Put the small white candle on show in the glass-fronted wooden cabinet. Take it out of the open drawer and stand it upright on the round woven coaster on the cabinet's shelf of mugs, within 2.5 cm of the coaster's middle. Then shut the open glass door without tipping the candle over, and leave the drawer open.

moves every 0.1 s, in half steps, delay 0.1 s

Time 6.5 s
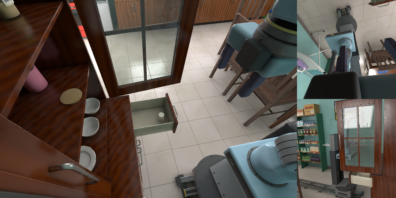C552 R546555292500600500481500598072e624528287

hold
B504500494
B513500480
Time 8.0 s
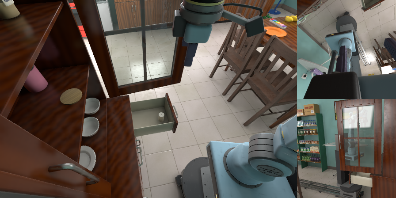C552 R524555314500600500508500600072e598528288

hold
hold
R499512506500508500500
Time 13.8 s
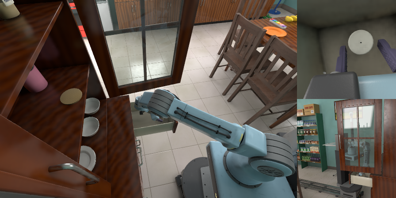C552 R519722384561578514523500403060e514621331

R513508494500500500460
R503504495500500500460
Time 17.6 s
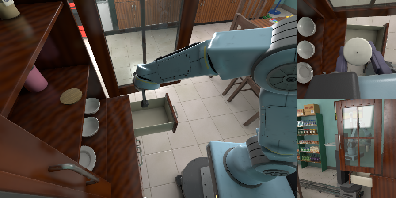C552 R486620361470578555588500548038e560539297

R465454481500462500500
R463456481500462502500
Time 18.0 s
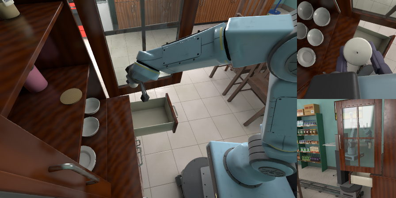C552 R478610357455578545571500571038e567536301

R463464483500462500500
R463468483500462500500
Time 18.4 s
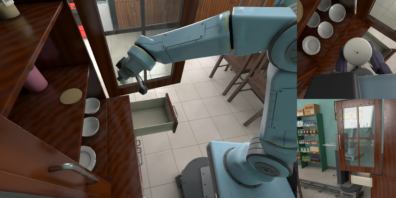C552 R470603353445578530547500588038e570536308

R463472483500462500500
R463472483500462500500
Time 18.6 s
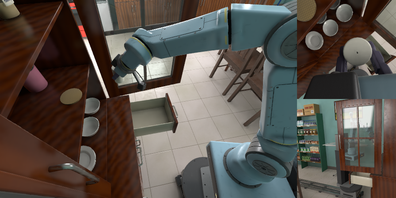C552 R466599351441578521534500594038e570538312

R464474485500464500500
R468474484500466500500
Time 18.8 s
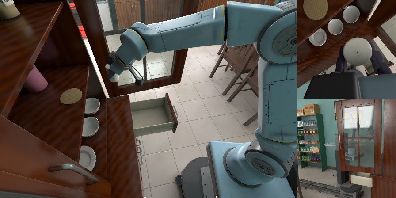C552 R462596349439578513520500598038e569539317

R474480487500474502500
R483486492500482502500
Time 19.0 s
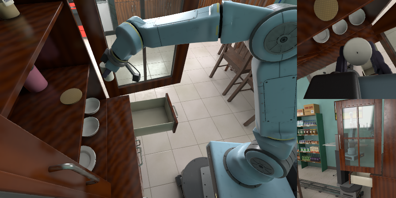C552 R458593347437578504506500600038e567542322

R491492495
hold
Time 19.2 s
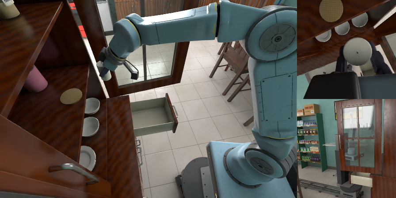C552 R456592347437578501502500600038e567543323

hold
hold
R481508491500496500500
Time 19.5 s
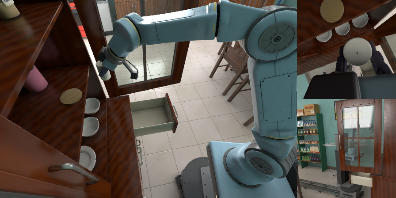C552 R457592346437577501502500600038e567543323

R461516479500492500500
R439526470500488500500
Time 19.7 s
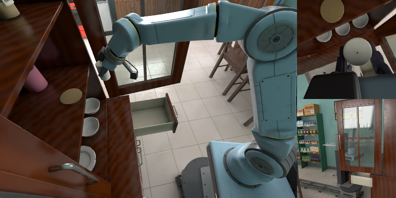C552 R455592346437577501501500600038e565544324

R428528463500486500500
R424528462500488500500
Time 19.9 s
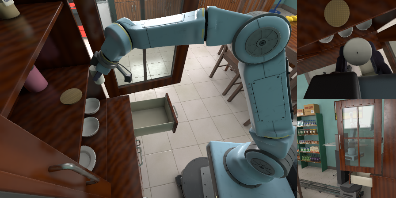C552 R449595343437578498497500600038e560547325

R429520467500492500500
R434512473
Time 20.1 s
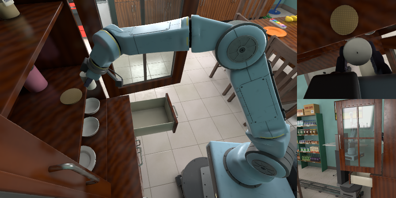C552 R438599337438578494491500600038e548554325

R439508480
R443508482
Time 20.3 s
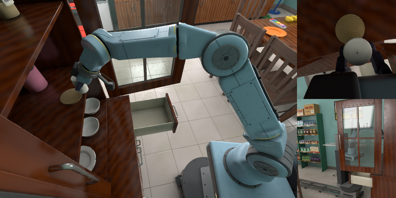C552 R433600335438578494490500599038e545557325

R449510485
R466514490
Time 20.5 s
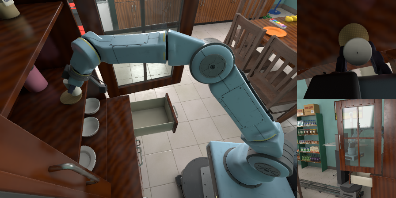C552 R426601333438578494490500599038e539561323

R483516496
R496510501
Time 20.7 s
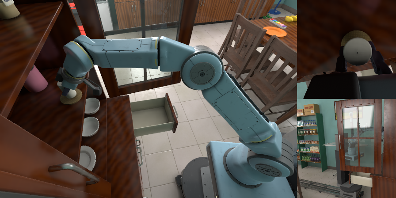C552 R422603332438578494490500599038e534566322

R500504500500500500534
hold
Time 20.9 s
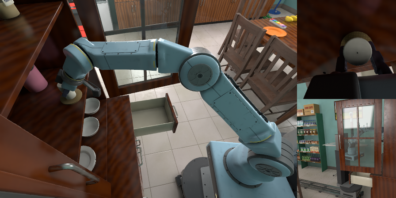C552 R422604332438578494490500600038e534566322

R500498500
hold
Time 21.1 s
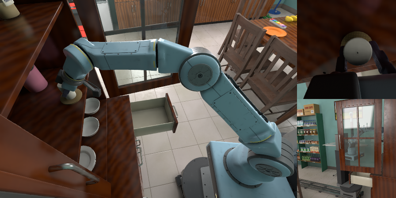C552 R422604332438578494490500600056e534566322

hold
hold
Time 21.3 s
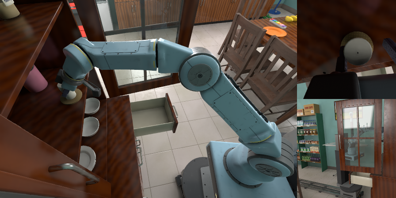C552 R422604332438578494490500600072e534566322

hold
hold
R520494495e521482509
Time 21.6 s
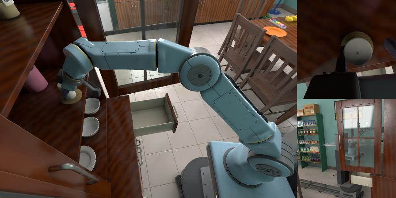C552 R422604332438578494490500600072e534566322

R541488492
R567486503
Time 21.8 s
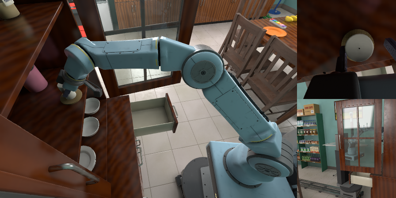C552 R424603331438578494490500600072e536564323

R583490513
R596492525
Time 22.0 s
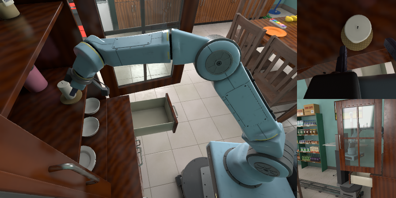C552 R432602332437578494490500600072e543558324

R605494530500502500500
R607498532
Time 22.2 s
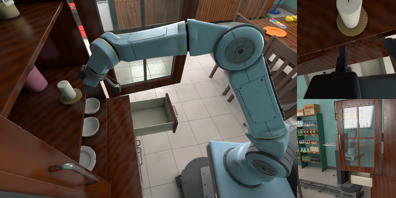C552 R443601335437578494491500600072e553551325

R605500532
R606500536498502500500
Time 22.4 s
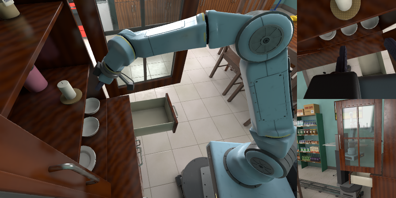C552 R458601339437578495491500600072e568543326

R606502538496504501500
R600508539494504499500
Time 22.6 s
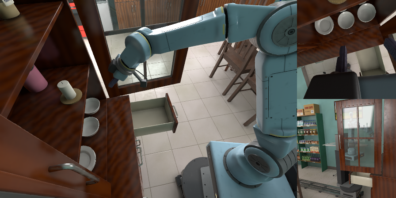C552 R467601342437577495493500600072e573541326

R595512544490504499500
R594518550486508502500
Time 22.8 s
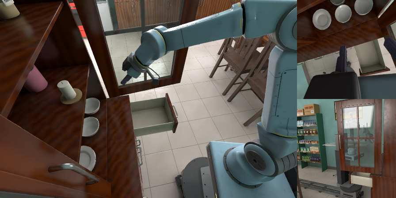C552 R480602348436577494495504600072e586538326

R592522554484510504500
R588528557480510505500
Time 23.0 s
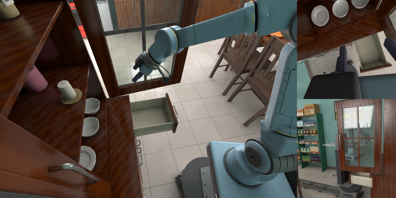C552 R488604352435576492498508600072e590538327

R585532559478510503500e572520551
R583534561476512503500e572526553
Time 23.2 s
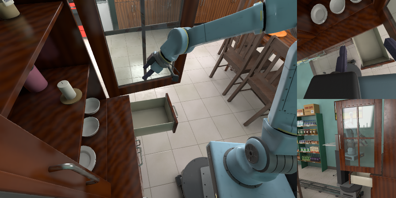C552 R498607358434574489502516599072e598538331

R583532559476512505500e569528547
R583534559476512505500
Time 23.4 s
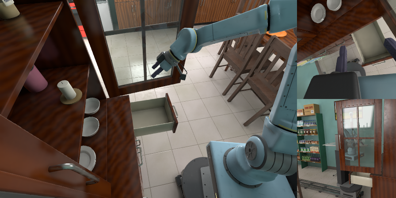C552 R507611365432572486506525597072e606541336

R583534561476512505500
R583534559476512505500
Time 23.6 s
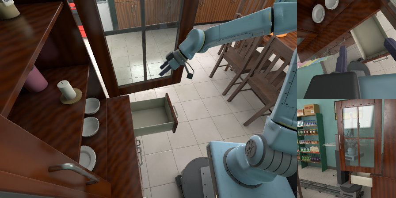C552 R516615372430569483510533594072e614544341

R583532559478512505500
R583534561478512505500
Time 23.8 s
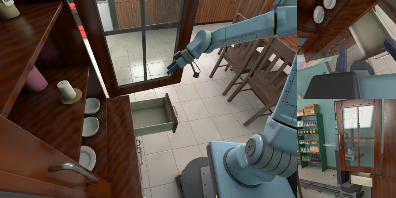C552 R526618378427566480513542590072e622549345

R583534561476512503500
R583534561476512503500
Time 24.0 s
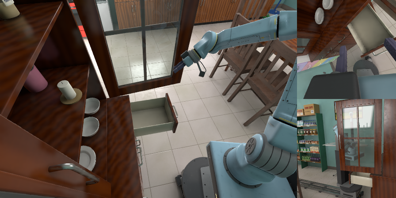C552 R537623387425562478518552584072e632556350

R581532560478512505500
R581532560478512505500
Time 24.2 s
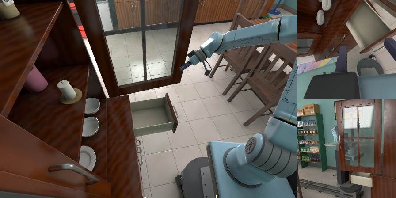C552 R544626392423559476520557580072e634558352

R583534561476512505500
R578532566476512503500
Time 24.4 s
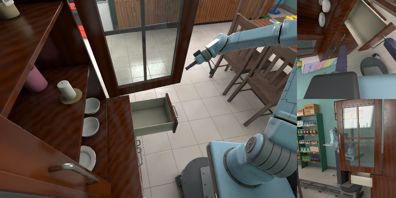C552 R553629399421556475522564573072e640563355

R568530569478510503500
R553528579480506503500
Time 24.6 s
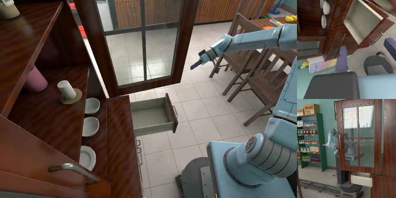C552 R562632406419552474524571566072e644569358

R538526588482500500500
R516520589486496498500
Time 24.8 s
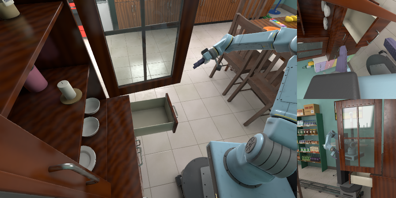C552 R568636418418549470525577559072e644579365

R498516587490494497500
R486510577492494499500
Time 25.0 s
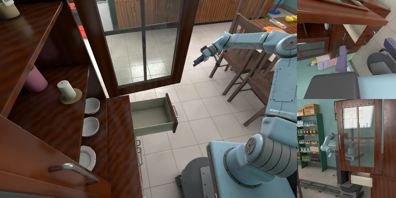C552 R569637425419549467524579557072e642583369

R479508566494494499500
R473504556496492499500
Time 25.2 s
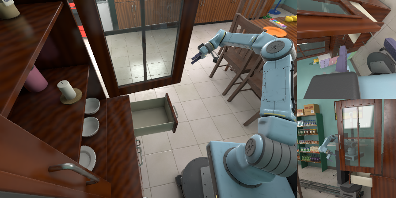C552 R567639434420548463523580555072e632595378

R455504538496492499500
R438504517496496499500
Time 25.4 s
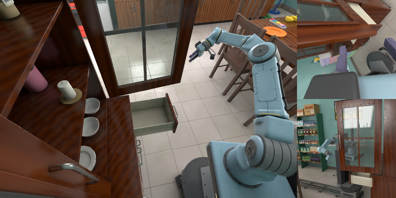C552 R565639439422548461522581554072e627598380

R430500493
R436498478500498500500
